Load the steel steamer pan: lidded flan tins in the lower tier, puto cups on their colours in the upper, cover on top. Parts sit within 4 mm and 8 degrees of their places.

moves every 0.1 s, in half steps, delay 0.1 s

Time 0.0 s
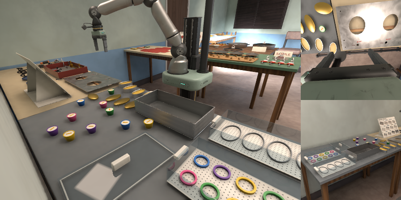C526 R415542535500600500429500570110e503466547

hold
R507502493
R518506480
R536510458
R556516435
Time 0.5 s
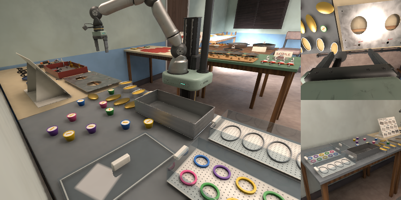C526 R416542533500600500429500570110e504465547

R571520420
R578522414
R580524412
R580524412
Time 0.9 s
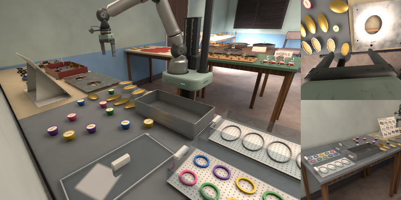C526 R433547514500600500429500570110e514460543

R578524412
R578524412
R580524412
R580522412
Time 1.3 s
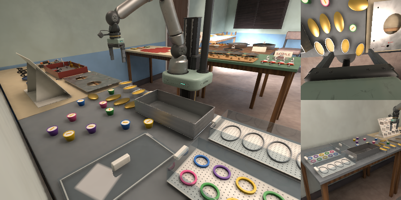C526 R451553495500600500429500570110e521458538

R577522410
R578524412
R580524412
R580524412
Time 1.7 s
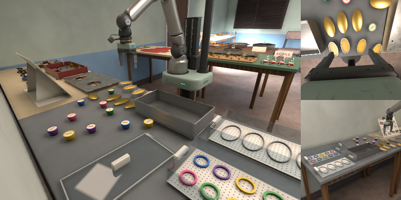C526 R469558475500600500429500570110e525458534

R577524410
R578524412
R571522420
R560518433
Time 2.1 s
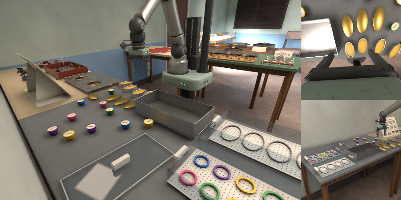C526 R487563456500600500429500570110e525459526

R545512450
R530508467
R515506485
hold
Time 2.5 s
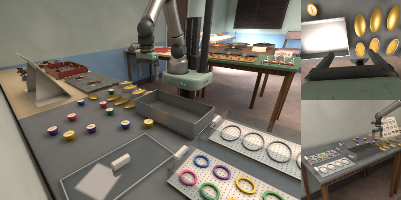C526 R496566446500600500429500570110e525461519

hold
hold
hold
R512502489498494500460
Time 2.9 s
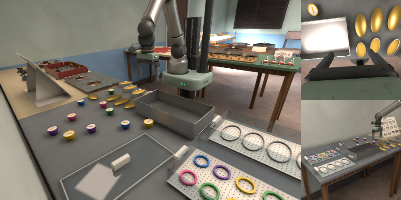C526 R496566446500600500429500570110e525462519

R530504477498486502460e499502494
R559508457496476503460
R580512443495468503460
R594514433493462506460
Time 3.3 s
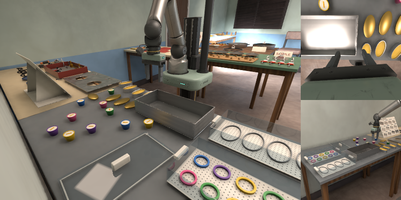C526 R505568439499600498420500560054e525462517

R598512429491460506500
R600512428491460504500
R601514428492460502500
R601514428492460502500
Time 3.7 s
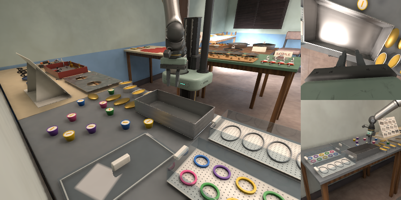C526 R527571424497600491405500532028e529465508

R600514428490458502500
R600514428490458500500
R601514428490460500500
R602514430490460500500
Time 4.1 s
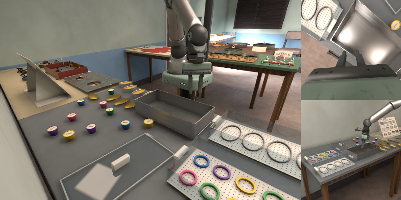C526 R550574408500599484400500501028e532471496

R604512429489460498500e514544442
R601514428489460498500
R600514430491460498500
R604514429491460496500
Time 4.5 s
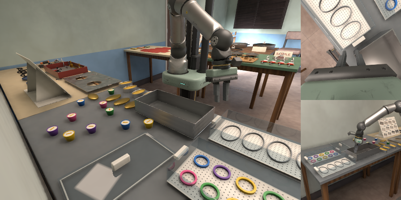C526 R573577392507597478405500470028e537481483

R604514429491460496500
R602514430491460496500
R600516432491460494500
R586520441493466493500
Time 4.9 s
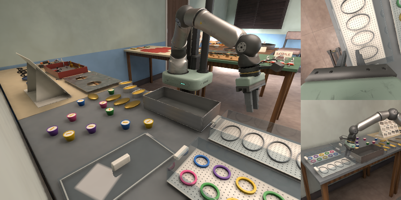C526 R597580377517596476418500442028e545496470

R570520453495472495500
R545520470495482497500
R521520485496492499500
R507510494
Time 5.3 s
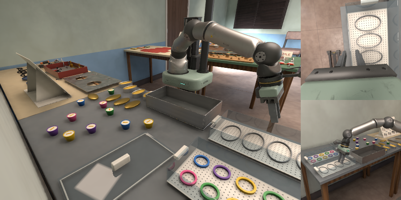C526 R610585369524594477430500428028e554512461

hold
R500500500500500500500
hold
R500502500
R500518500
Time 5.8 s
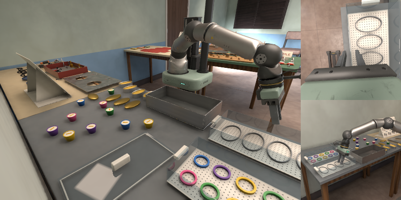C526 R610585368525594476431500428028e555513461

R502536500
R502544500
R500542502
R500532500
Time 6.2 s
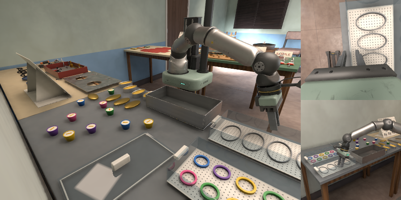C526 R611592368525594476431500428028e555516460

R500520500
R500510500
hold
hold
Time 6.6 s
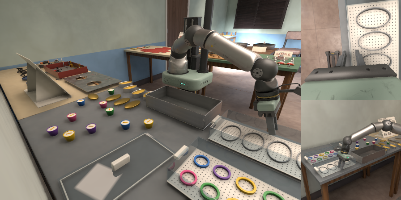C526 R611597368525594476431500428028e555518459

hold
R500500500500500500472
hold
hold
hold
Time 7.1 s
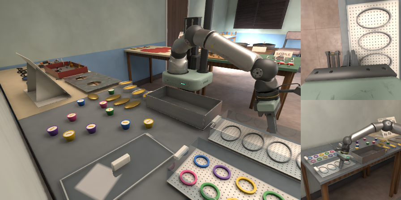C526 R611597368525594476431500428003e555518459

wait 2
R500480500
R498458500
R493422506e488462513
R485394517
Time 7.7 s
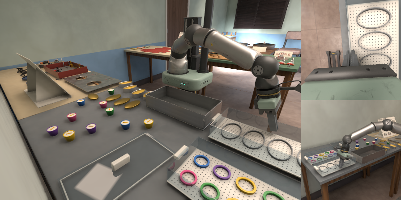C526 R611595368525594477431501428004e555517460

R469390537
R453402557500500502500
R436428577502500500500
R426452589
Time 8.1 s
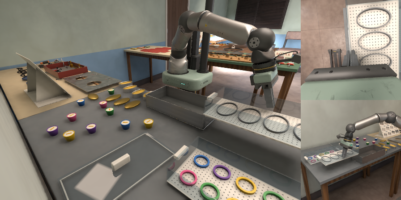C526 R604571376525594477430501428004e546500468

R420476596
R418492599502500502500
R418504599504500501500e437446578
R418508599
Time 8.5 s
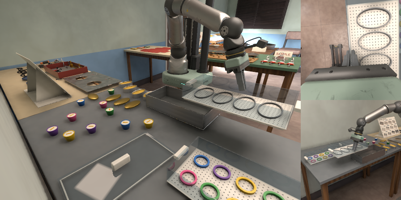C526 R587565396526594478430502428004e531481485

R418510599502500502500
R419510601502500502500
R418512599502500500500
R420512596502500500500
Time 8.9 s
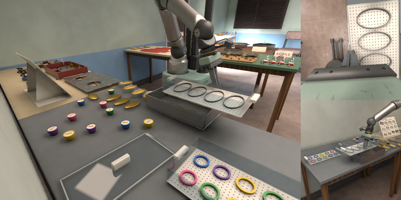C526 R569567418526594480431504428004e519471503

R430514584
R443518569502500502500
R463520547
R481518524
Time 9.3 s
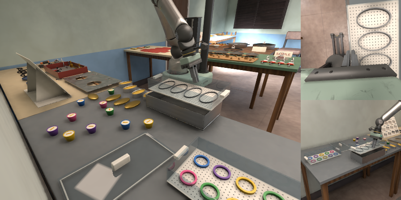C526 R555570435527594481430505428004e513466519

R491508508
R496502501
hold
R500498500
